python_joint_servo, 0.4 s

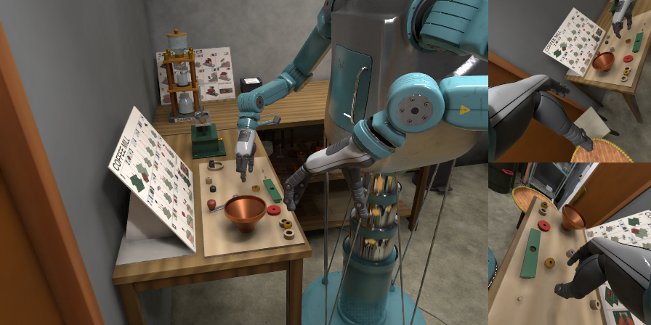R joints 19 39 -45 108 48 -54 -18, 373 -129 58, 0 0 -100, 49 87 0, 30, tips 15 15 124, 15 78 126, 7 43 74. L joints 117 111 -126 138 74 -50 0, 309 350 241, 0 0 -100, -86 50 0, 96, tips 15 12 123, 21 -106 124, 4 -106 125. Torso joints 390. Base. Camera 512 821 588, -12 -88 -46, -99 16 -5
right.servo_j([0.334, 0.685, -0.791, 1.889, 0.846, -0.943, -0.313])
right.gripper.move(0.030)
right.move_thumb(0.015, 0.015, 0.124)
right.move_index(0.015, 0.078, 0.126)
right.move_middle(0.007, 0.043, 0.074)
left.servo_j([2.038, 1.937, -2.193, 2.412, 1.290, -0.865, -0.001])
left.gripper.move(0.096)
left.move_thumb(0.015, 0.012, 0.123)
left.move_index(0.021, -0.106, 0.124)
left.move_middle(0.004, -0.106, 0.125)
torso.move(0.390)
base.move(0.000, 0.000, 0.000)

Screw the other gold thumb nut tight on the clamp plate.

right.servo_j([0.346, 0.613, -0.850, 1.849, 0.811, -0.943, -0.349])
right.gripper.move(0.031)
